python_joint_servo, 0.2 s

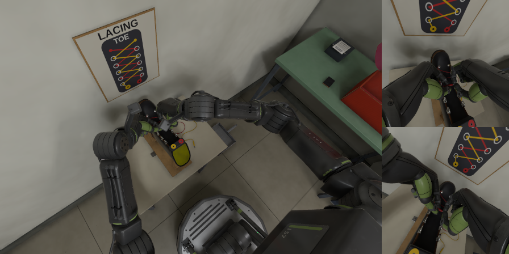R joints 69 18 -60 92 42 -87 64, 564 -7 186, -4 19 -98, 100 1 -4, 0, tips 18 38 107, 20 51 108, 7 44 67, -10 42 60, -22 41 55. L joints 51 12 -25 83 55 -89 54, 564 22 192, -30 -69 -65, -93 5 38, 0, tips 15 -38 124, 16 -55 125, 7 -44 71, -10 -41 63, -22 -40 57. Torso joints 236. Base. Camera 314 154 800, 27 -34 -90, -62 -78 11
right.servo_j([1.201, 0.309, -1.051, 1.603, 0.736, -1.516, 1.110])
right.gripper.move(0.000)
right.move_thumb(0.018, 0.038, 0.107)
right.move_index(0.020, 0.051, 0.108)
right.move_middle(0.007, 0.044, 0.067)
right.move_ring(-0.010, 0.042, 0.060)
right.move_little(-0.022, 0.041, 0.055)
left.servo_j([0.895, 0.216, -0.432, 1.448, 0.961, -1.546, 0.950])
left.gripper.move(0.000)
left.move_thumb(0.015, -0.038, 0.124)
left.move_index(0.016, -0.055, 0.125)
left.move_middle(0.007, -0.044, 0.071)
left.move_ring(-0.010, -0.041, 0.063)
left.move_little(-0.022, -0.040, 0.057)
torso.move(0.236)
base.move(0.000, 0.000, 0.000)

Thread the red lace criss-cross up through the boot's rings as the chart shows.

right.gripper.move(0.001)
right.move_thumb(0.018, 0.032, 0.107)
right.move_index(0.019, 0.058, 0.108)
right.move_middle(0.007, 0.044, 0.068)
right.move_ring(-0.010, 0.042, 0.061)
left.move_thumb(0.015, -0.045, 0.123)
left.move_index(0.017, -0.050, 0.124)
left.move_middle(0.007, -0.044, 0.068)
left.move_ring(-0.010, -0.041, 0.061)
left.move_little(-0.021, -0.040, 0.056)
